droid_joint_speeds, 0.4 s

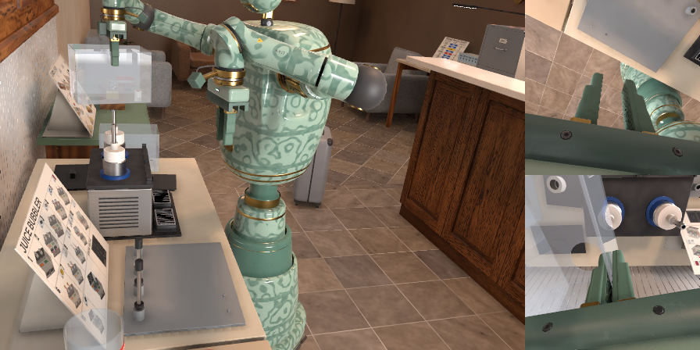R joints 108 40 -78 99 -129 138 11, 455 -194 488, 0 1 -100, 2 100 1, 3. L joints 127 79 -104 120 149 -127 87, 360 377 432, 0 0 -100, 0 -100 0, 24. Torso joints 376. Base. Camera 815 1262 762, -50 -78 -38, -86 50 10

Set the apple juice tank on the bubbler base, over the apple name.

[-0.19, -0.34, 0.15, 0.18, -0.07, 0.00, 1.00, 1.00, 0.01, -0.01, 0.00, 0.00, 0.01, -0.01, 0.02, 0.79, -0.003, 0.000, 0.000, 0.000]
